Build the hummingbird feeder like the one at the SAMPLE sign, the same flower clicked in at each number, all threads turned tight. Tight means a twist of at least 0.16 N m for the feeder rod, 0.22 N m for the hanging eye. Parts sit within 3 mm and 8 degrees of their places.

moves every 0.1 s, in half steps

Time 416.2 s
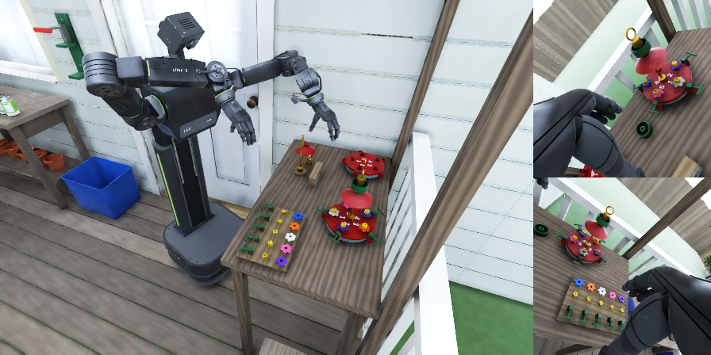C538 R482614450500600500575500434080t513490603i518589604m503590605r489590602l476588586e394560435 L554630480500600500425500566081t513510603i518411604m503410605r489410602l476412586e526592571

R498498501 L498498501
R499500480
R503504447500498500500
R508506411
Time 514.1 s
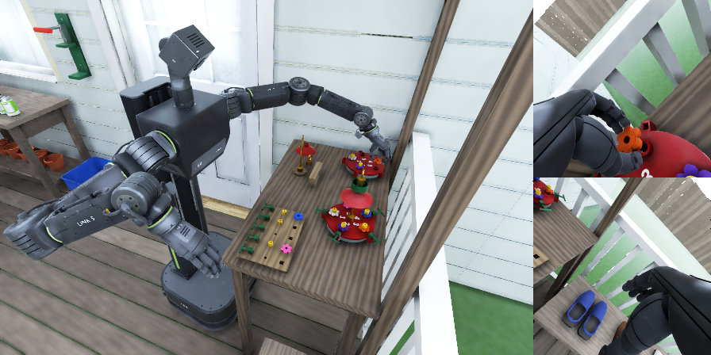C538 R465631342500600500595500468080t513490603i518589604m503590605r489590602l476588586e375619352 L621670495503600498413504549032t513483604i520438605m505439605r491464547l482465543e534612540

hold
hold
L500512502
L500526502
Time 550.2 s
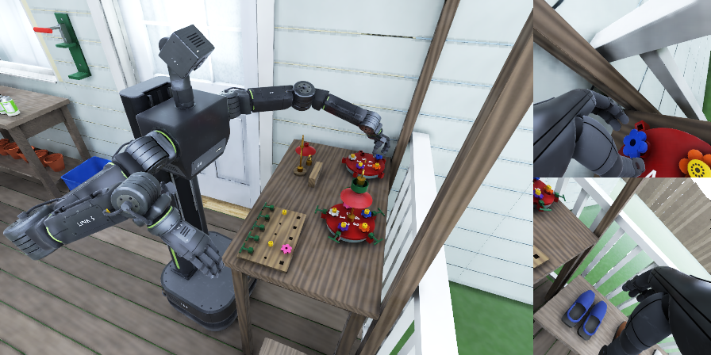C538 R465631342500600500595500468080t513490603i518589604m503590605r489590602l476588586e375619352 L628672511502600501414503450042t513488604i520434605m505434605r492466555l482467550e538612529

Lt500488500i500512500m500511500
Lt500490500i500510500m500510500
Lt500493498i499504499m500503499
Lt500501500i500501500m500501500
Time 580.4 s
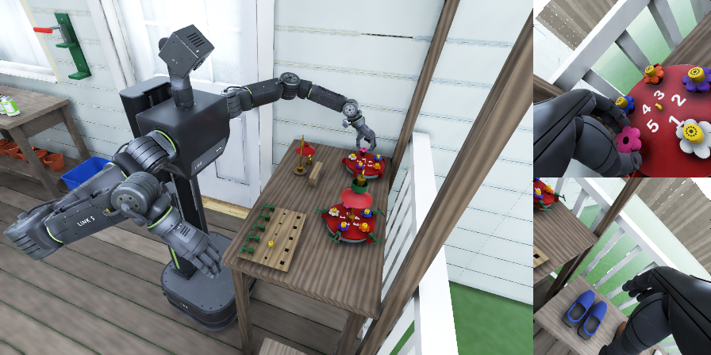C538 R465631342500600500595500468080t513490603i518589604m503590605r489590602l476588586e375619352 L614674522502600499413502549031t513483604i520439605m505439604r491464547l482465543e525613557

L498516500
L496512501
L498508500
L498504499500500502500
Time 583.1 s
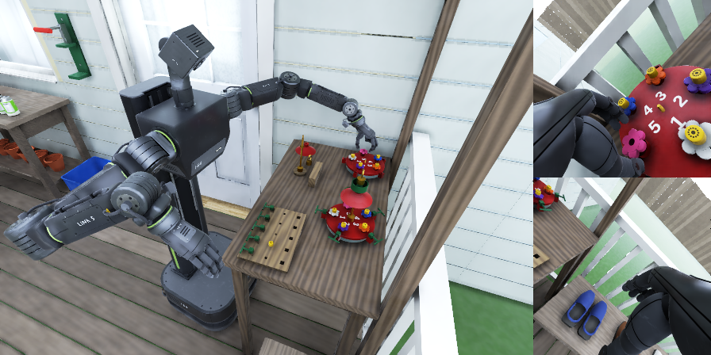C538 R465631342500600500595500468080t513490603i518589604m503590605r489590602l476588586e375619352 L615672522503600499413503549045t512489604i520432605m505432605r491466555l482467550e525612557

hold
hold
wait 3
L496498499
L495498497
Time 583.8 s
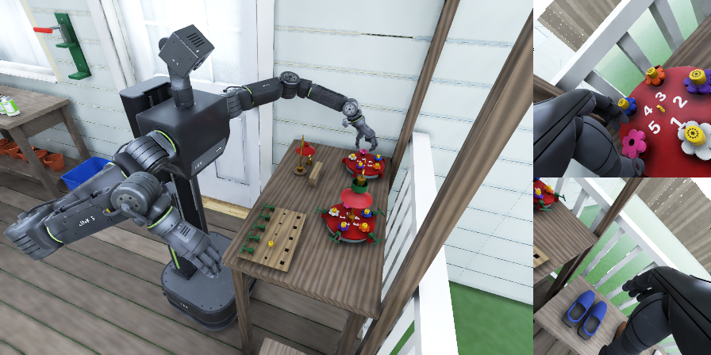C538 R465631342500600500595500468080t513490603i518589604m503590605r489590602l476588586e375619352 L615672522503600499413503549045t512489604i520432605m505432605r491466555l482467550e525611557

hold
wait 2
Lt500497500i500503500m500502500
Lt500491500i500508500m500508500
Lt500488500i500512500m500512500
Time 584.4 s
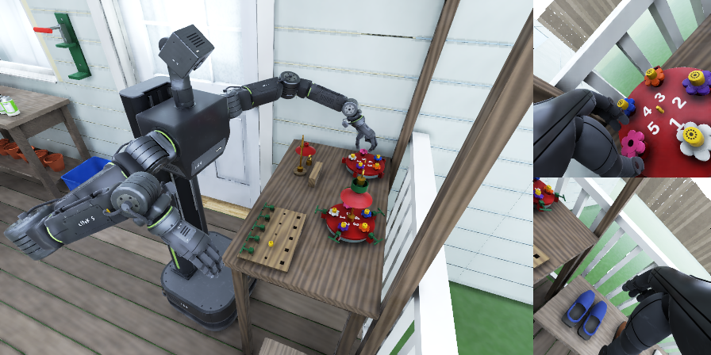C538 R465631342500600500595500468080t513490603i518589604m503590605r489590602l476588586e375619352 L614672522503600499413503549038t512486604i520436605m505435605r491466555l482467550e525611557

Lt500489500i500511500m500512500
Lt500498500i500501500m500501500
Lt501487497i499506499m500506498r500500499l500500499
Lt500498500i500504500m500504500r500501500l501500500
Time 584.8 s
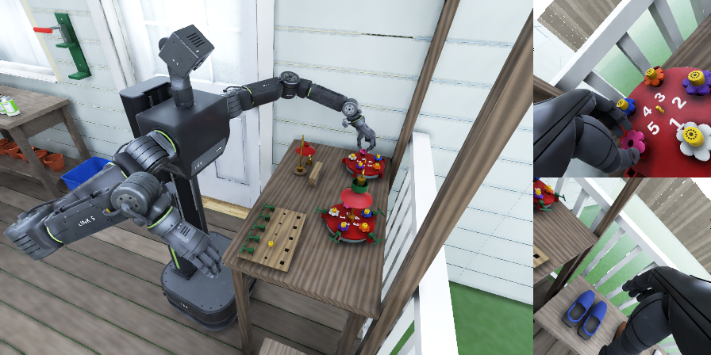C538 R465631342500600500595500468080t513490603i518589604m503590605r489590602l476588586e375619352 L614672522503600499413503549019t513475604i520444605m505444605r491466555l482467550e525611557

Lt500498501i500503501m500504501r500500501
Lt501494498i500503499m500503499r501500500
Lt502478491i498510496m500510495r500500498l500500498
Lt500502500i500499500m500499500r499500500l499500500
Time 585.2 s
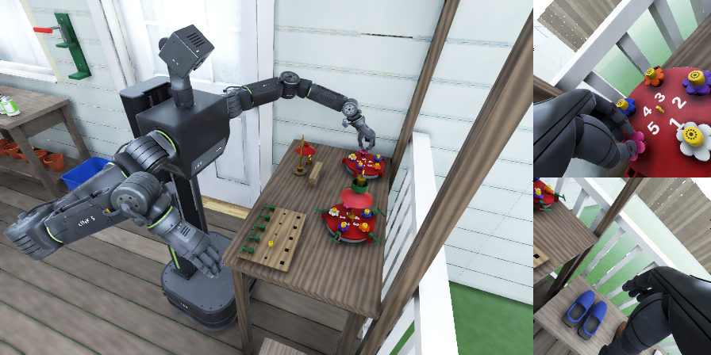C538 R465631342500600500595500468080t513490603i518589604m503590605r489590602l476588586e375619352 L614672522503600499413503549000t514464601i519452603m505451603r492466555l483467550e525611557

Lt499509503i501496502m500496502r500500501l500500501
L497500503m500495503l500500501
hold
hold
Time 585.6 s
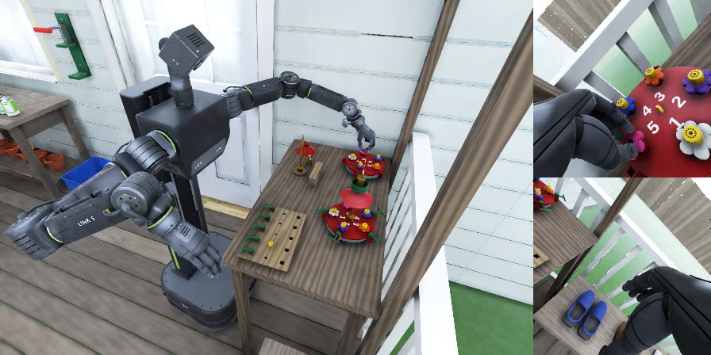C538 R465631342500600500595500468080t513490603i518589604m503590605r489590602l476588586e375619352 L614672522503600499413503549012t513473604i520448605m505448605r492466556l482467550e525611557

L498504500
L498512500
L498518500
L498520500
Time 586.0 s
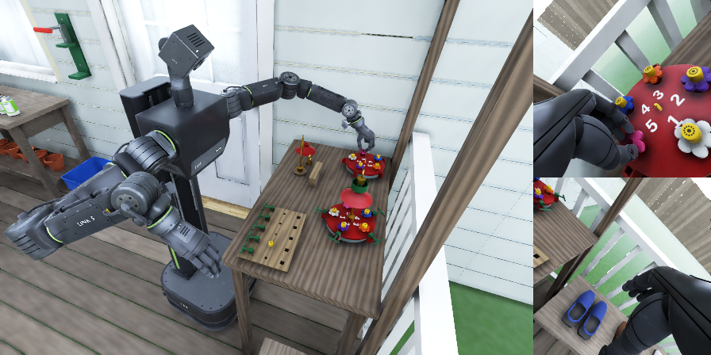C538 R465631342500600500595500468080t513490603i518589604m503590605r489590602l476588586e375619352 L614674522503600499413503549013t513474604i520448605m505448605r492466556l482467550e525612557

L498524500
L498528500m500499501
hold
L500520502
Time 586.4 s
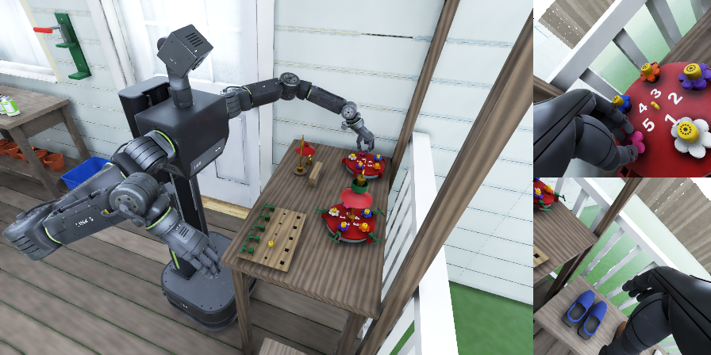C538 R464631342500600500595500468080t513490603i518589604m503590605r489590602l476588586e375619352 L614675522503600499413504549013t512474604i520448605m505449604r492466556l482467550e525613557

Lm501498502
Lt501500501i499500500
Lm501497502
L499518502t501503501i499496500m500493502
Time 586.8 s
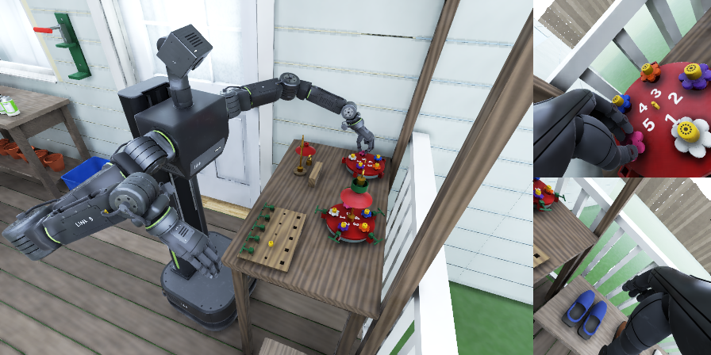C538 R464631342500600500595500468080t513490603i518589604m503590605r489590602l476588586e375619352 L614675522503600499413504549012t512473604i519448605m505449605r492466556l482467550e526613556

L500508502t501510501i500491500m500486502
L500498502t501518500i501487500m500479501
L500494502t501521500i501487500m500479501
L499492502t501516499i500494500m500488500
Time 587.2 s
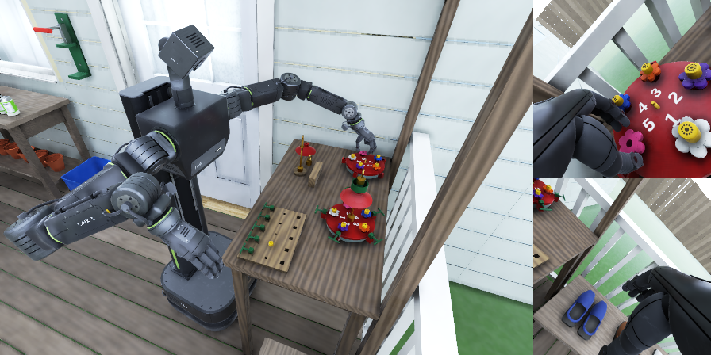C538 R465631342499600500595501468080t513490603i518589604m503590605r489590602l476588586e375619352 L615676522502600499413503549042t513488605i520435605m505430606r492466556l482467550e525613556

Lt500502500m500502500
Lt500496500i500501500m500506500
Lt499495500
Lm500503499
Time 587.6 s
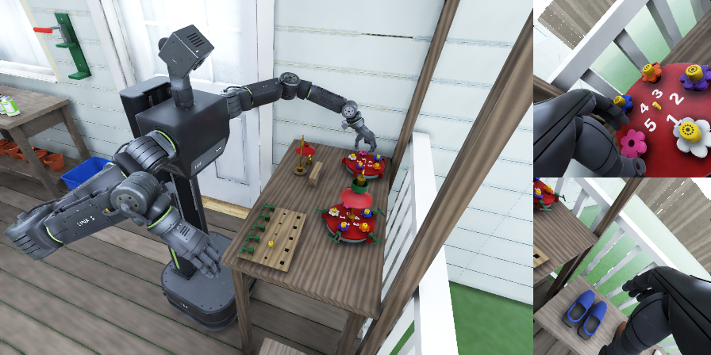C538 R465631342500600500595500468080t513490603i518589604m503590605r489590602l476588586e375619352 L614675522503600499413503549044t513489604i520434605m505432606r492466556l482467550e525612557

L500506500
L498512500m500501500
L498516500
L498516500
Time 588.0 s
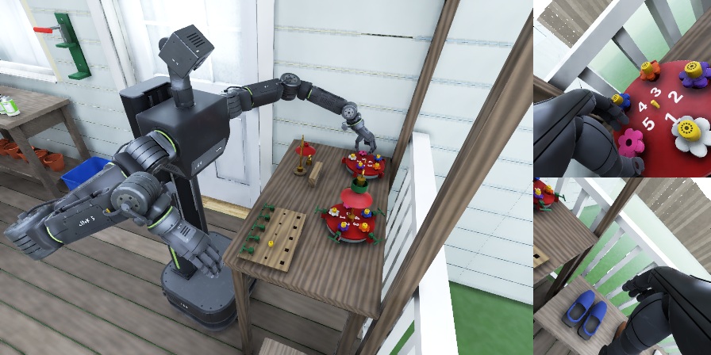C538 R465631342500600500595500468080t513490603i518589604m503590605r489590602l476588586e375619352 L614677522503600499413503549042t512488604i520434605m505434605r492466556l482467550e525613557

L498510500
hold
hold
Lt500497500i500503500m500503500
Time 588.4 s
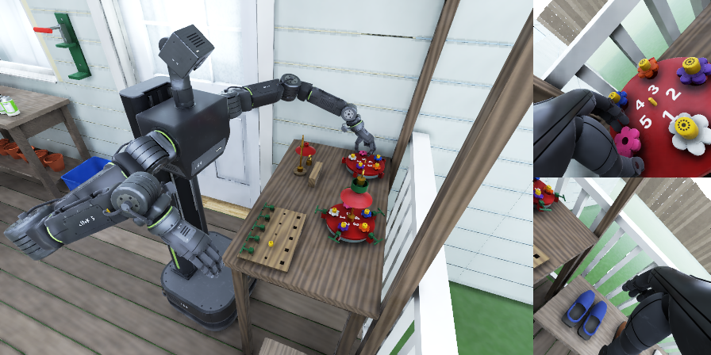C538 R465631342500600500595500468080t513490603i518589604m503590605r489590602l476588586e375619352 L614678522503600499413503549041t512488604i520434605m505434605r492466556l482467550e526614556

Lt500492500i500505500m500505500
Lt500495500i500505500m500505500
Lt500496500i500505500m500505500
Lt500502500i500505500m500501500
Lt500496500i500502500m500502499r500500499
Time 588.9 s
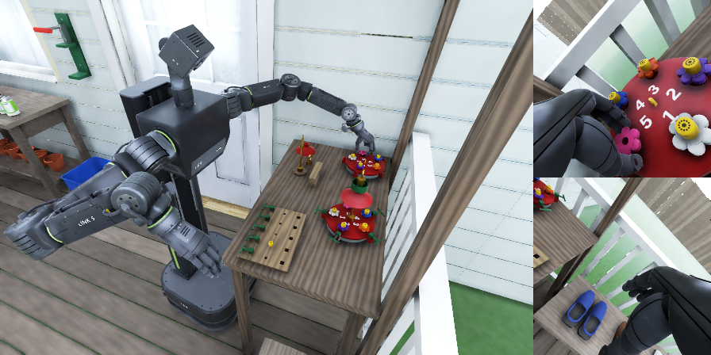C538 R465631342500600500595500468080t513490603i518589604m503590605r489590602l476588586e375619352 L614678522503600499413503549033t512485605i520440606m505438606r492466556l482467550e526614556

Lt501493499m500503499r500500497l501500498
L496496501
L498492500i499502499m500503499l500500498
Lt500495499m500504499r500499498l500500498
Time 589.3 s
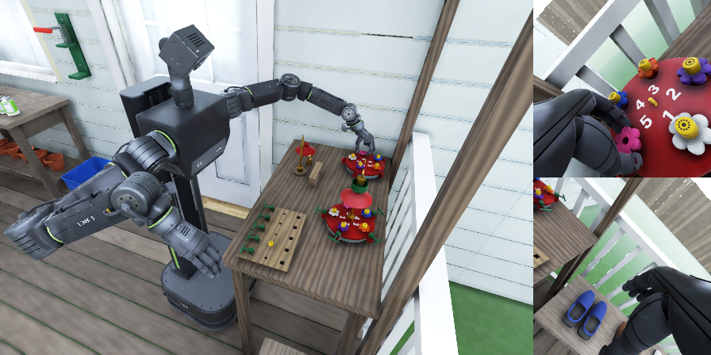C538 R465631342500600500595500468080t513490603i518589604m503590605r489590602l476588586e375619352 L614678522503600499413503549032t513483604i520439605m505438606r492466553l482467548e526614556

L498494500
hold
Lt500493499i500503500r499500499l500499499
hold
Lt500495499m500503499r500500499
Lt500498500i500501500m500501500r501500500
Lt500501500i500499500m500499500l500501501
Lt500502500i500498500m500499500r500500501
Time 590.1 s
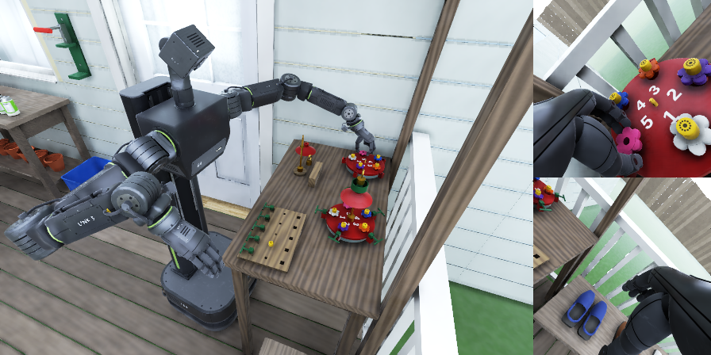C538 R465631342500600500595500468080t513490603i518589604m503590605r489590602l476588586e375619352 L614677522503600499413503549034t512485605i520439606m505438606r492465551l482467546e525613557

Lt500502500i499498500m500498500
Lt500503500i499497500m500497500
Li500497500m500497500
Li500497500m500497500r500500502l501500501
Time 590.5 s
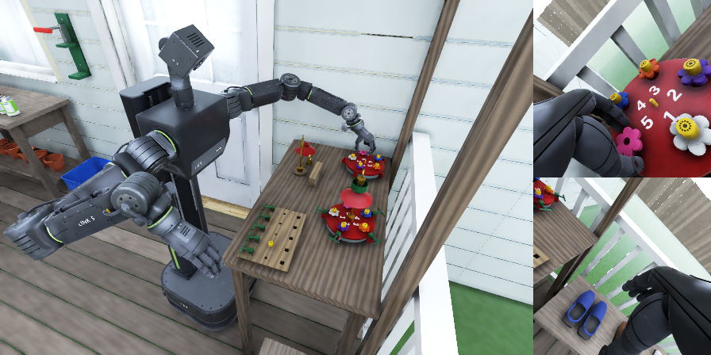C538 R465631342500600500595500468080t513490603i518589604m503590605r489590602l476588586e375619352 L614677522503600499413503549041t512488605i520435606m505434606r492465552l482467547e525613557

Lr500501502
Lr500501502l500500501
L495494497r500500502l500500502
L486474487m500500499r500500502
L472454472500502500500
